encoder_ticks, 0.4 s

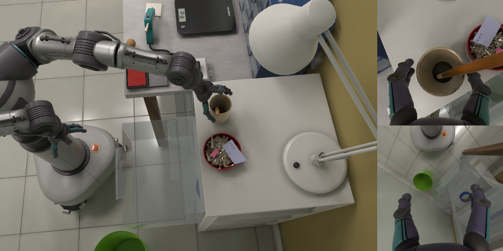R joints 145 -8 55 91 -27 -64 -26, 271 51 902, 0 0 -100, 0 100 0, 83, tips 0 -50 96, 8 49 97, -8 49 97. L joints 121 12 -31 37 26 -47 68, 530 384 942, 58 23 -78, 19 -97 -14, 76, tips 0 44 96, 8 -43 97, -8 -43 97. Torso joints 187. Camera 693 58 1721, -23 27 -93, 77 64 0
3695,1959,2669,3086,1742,1322,1747,83,0,-50,96,8,49,97,-8,49,97,3426,2185,1698,2470,2339,1509,2825,76,0,44,96,8,-43,97,-8,-43,97,187

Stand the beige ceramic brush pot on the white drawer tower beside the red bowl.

3695,1959,2669,3086,1742,1323,1747,83,0,-50,96,8,49,97,-8,49,97,3648,2088,1697,2802,2335,1594,2772,76,0,44,96,8,-43,97,-8,-43,97,187
